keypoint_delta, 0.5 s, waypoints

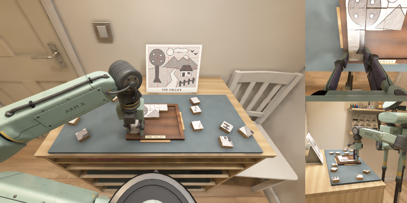R -71 418 265, 0 100 0, 100 0 0, 39. Base. Head 0 45. Camera 467, 0 70 71, 100 0 0

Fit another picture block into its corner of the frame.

R499500500485500500515500500 B500500500 E500500
